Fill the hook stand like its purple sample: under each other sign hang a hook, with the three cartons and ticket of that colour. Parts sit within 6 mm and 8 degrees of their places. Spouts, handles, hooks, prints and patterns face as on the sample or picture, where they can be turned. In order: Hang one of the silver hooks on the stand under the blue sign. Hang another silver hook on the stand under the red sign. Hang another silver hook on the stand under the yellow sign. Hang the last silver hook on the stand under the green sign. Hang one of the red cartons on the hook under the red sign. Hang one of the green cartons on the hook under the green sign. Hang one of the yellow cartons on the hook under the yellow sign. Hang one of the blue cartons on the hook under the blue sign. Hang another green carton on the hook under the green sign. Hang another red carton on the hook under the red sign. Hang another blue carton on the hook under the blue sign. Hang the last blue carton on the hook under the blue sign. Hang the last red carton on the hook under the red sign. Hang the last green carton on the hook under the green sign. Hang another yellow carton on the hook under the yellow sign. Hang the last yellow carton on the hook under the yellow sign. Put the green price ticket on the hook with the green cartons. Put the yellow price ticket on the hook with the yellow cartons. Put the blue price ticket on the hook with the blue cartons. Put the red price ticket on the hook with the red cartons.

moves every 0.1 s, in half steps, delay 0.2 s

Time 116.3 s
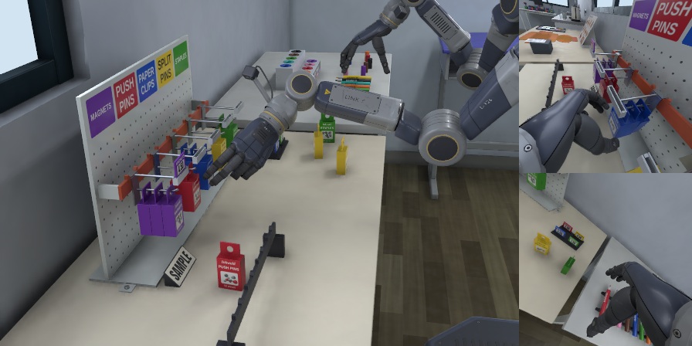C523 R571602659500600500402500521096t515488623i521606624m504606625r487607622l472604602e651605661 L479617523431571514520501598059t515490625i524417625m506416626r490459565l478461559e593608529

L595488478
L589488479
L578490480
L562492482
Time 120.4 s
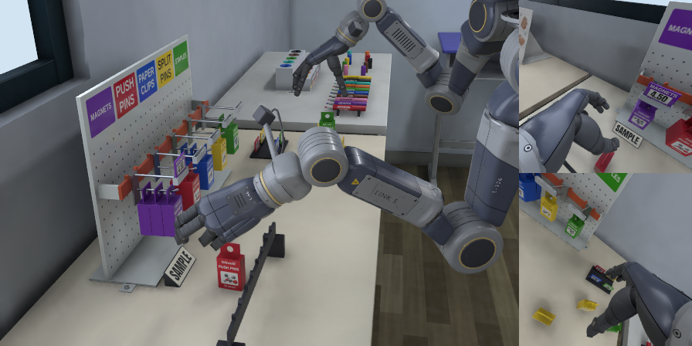C523 R535601605500600500402500522096t515488623i521606624m504606625r487607622l472604602e615604608 L474614459462572558584500555059t515490625i524417625m506416626r490459566l478461559e578622459

L502500491502538501500
L504500493500538500500
L504500493500536500500
L502502491500536500500
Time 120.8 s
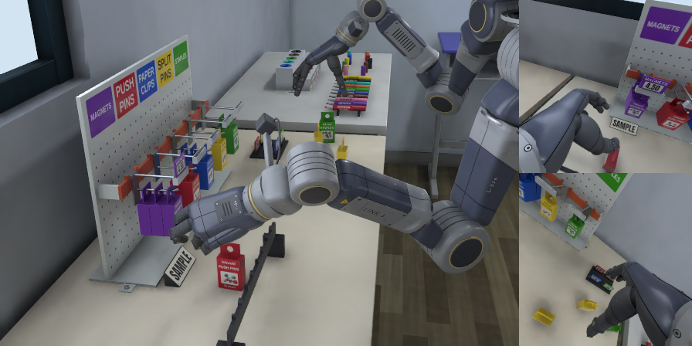C523 R535601605500600500402500522096t515488623i521606624m504606625r487607622l472604602e615604608 L475614457479571567596500529059t515490625i524417625m506416626r490459566l478461559e570619456

L502502491500538500500
L504500493500538500500
L504500493500536500500
L502502494500536500500
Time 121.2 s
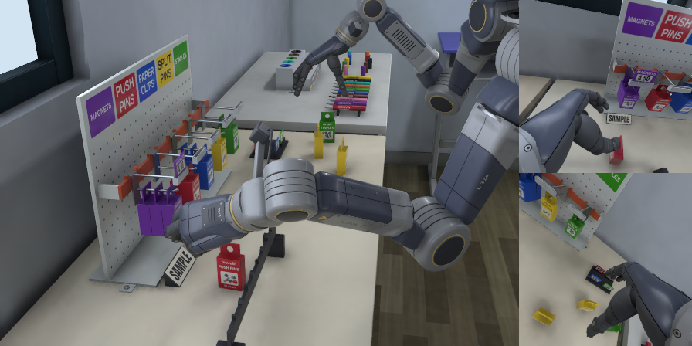C523 R535601605500600500402500522096t515488623i521606624m504606625r487607622l472604602e615604608 L476615456499571570600500501059t515490625i524417625m506416626r490459566l478461559e561615451

L502502494500538500500
L503502497500536500500
L503504497500532500500
L504506498500526500500
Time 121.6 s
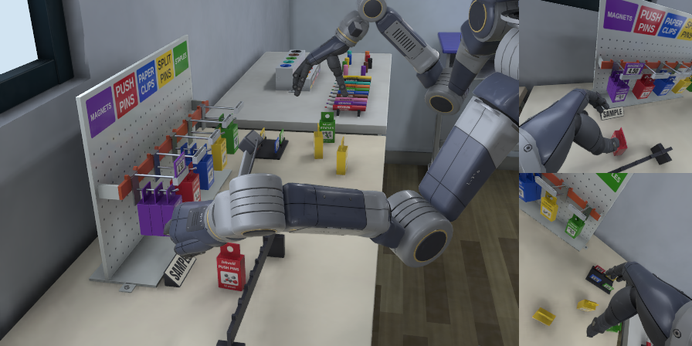C523 R535601605500600500402500522096t515488623i521606624m504606625r487607622l472604602e615605608 L477615455519571568596500473059t515490625i524417625m506416626r490459566l478461559e553609446

L504506498500518500500
L503502500500510500500
L503500500
hold
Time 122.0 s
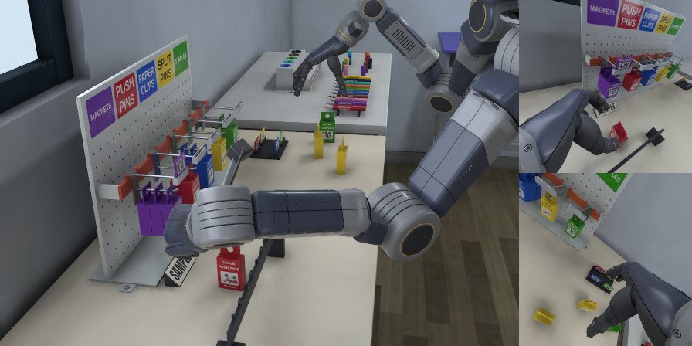C523 R535601605500600500402500522096t515488623i521606624m504606625r487607622l472604602e615605608 L478617454531571564590500457059t515490625i524417625m506416626r490459566l478461559e549605443

hold
L506520508
L510542516
L512554523
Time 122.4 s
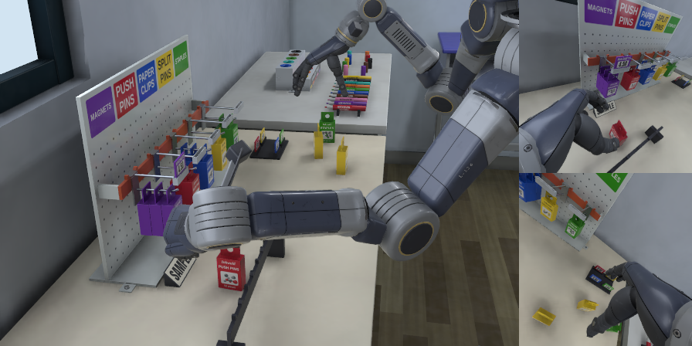C523 R535601605500600500402500522096t515488623i521606624m504606625r487607622l472604602e615604608 L478617454531571564590500456059t515490625i524417625m506416626r490459566l478461559e550606443

L513558524
L515560526498500499500
L515556526t500496500i500504500m500505500
L513544522t500495500i500505500
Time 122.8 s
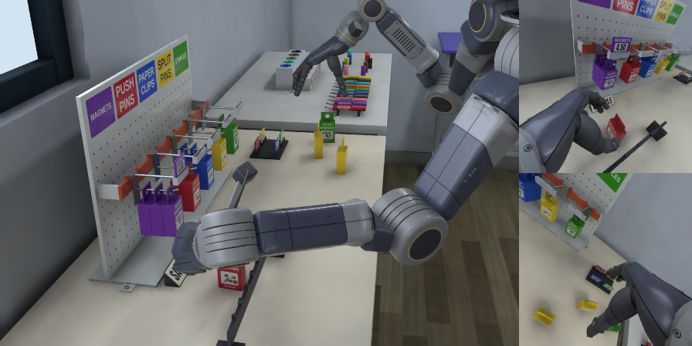C523 R535601605500600500402500522096t515488623i521606624m504606625r487607622l472604602e615604608 L481630460531571564590500456059t515490625i524417625m506416626r490459566l478461559e555611447

L510532516i500505500m500505500
L505518507t500496500i500505500m500506500
Lt500496500i500505500m500506500
Lt500496500i500505500m500506500
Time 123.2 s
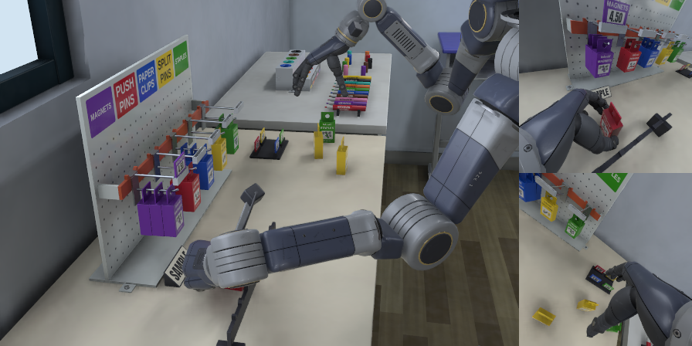C523 R535601605500600500402500522096t515488623i521606624m504606625r487607622l472604602e615604608 L483639464532571563590499456049t515486625i524422625m506421626r490459566l478461559e559613448

Lt500496500i500505500m500506500
Lt499500500i500501500m500506500
L503498500t500497499i500501499m500501499
L503496500t500492498i499503499m500502498r500500498l501500498
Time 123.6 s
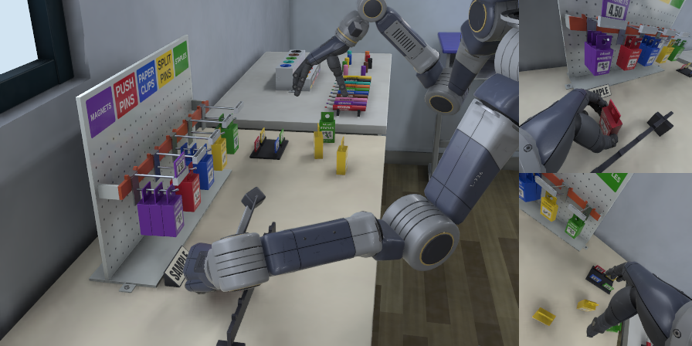C523 R535601605500600500402500522096t515488623i521606624m504606625r487607622l472604602e615604608 L483639464531571563590499456041t515484625i524427626m506428626r490459566l478461559e559613448

L500486500500498500500t501490499r500500497
L500474500500496500500t501492499i499504500m500504499l501500497
L500470503500488500500r499500497
L499472507500478500500r499500497l500500498
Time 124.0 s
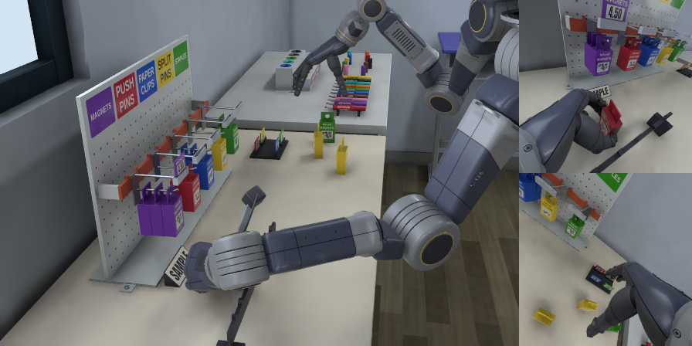C523 R535601605500600500402500522096t515488623i521606624m504606625r487607622l472604602e615604608 L483637464531571563590499457040t515482624i524427625m506428625r491459564l479461558e559613449

L495476512500470500500r500500497l500500498
L494478513500466500500
L494480516500464500500i500504499r500499497l501499498
L494482519500462500500
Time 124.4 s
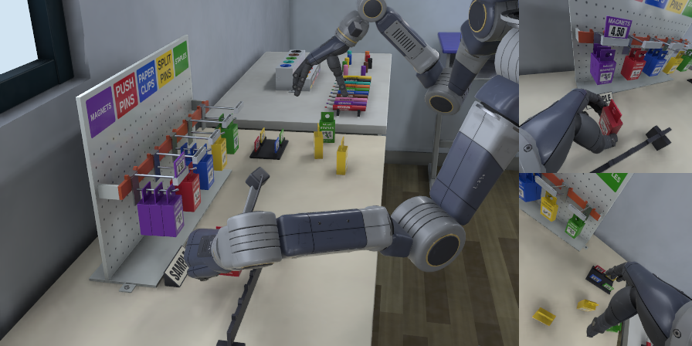C523 R535601605500600500402500522096t515488623i521606624m504606625r487607622l472604602e615604608 L481631466519571568596499474040t515482624i523427626m506428625r490460561l479461555e565617453

L495482522500464500500
L495482522500464500500t500493499r500499499l500499499
L496484523500464503500
L498486524500464503500
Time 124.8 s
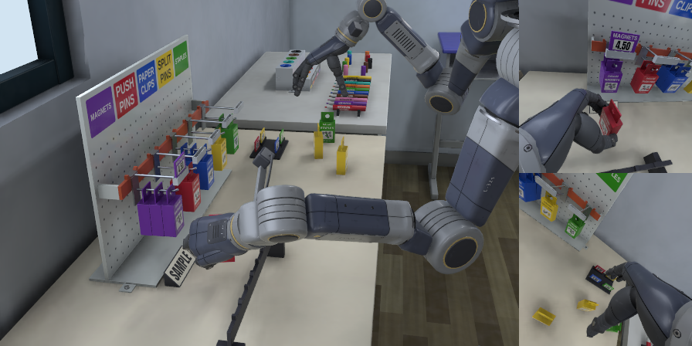C523 R535601605500600500402500522096t515488623i521606624m504606625r487607622l472604602e615604608 L479628470500572570600499501040t515482624i524427625m506428625r490459558l479460553e574621457

L498486524500464500500
L496486526500464500500
L498486527500462500500
L501486527502462501500
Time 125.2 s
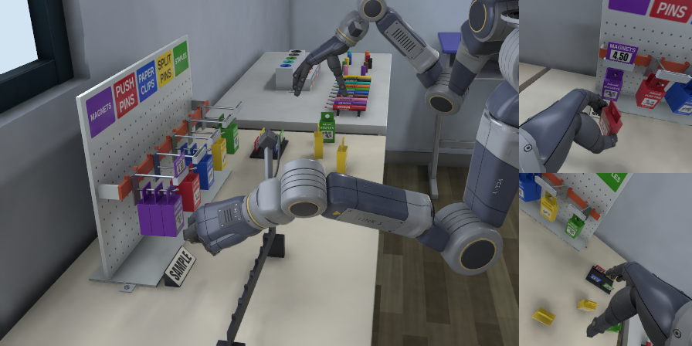C523 R535601605500600500402500522096t515488623i521606624m504606625r487607622l472604602e615604608 L477625475480572567596500528040t515483624i524427625m506428625r490458558l479459552e583623459

L502486528502464501500
L502488528500464500500
L502488528500464500500
L502488528500462500500
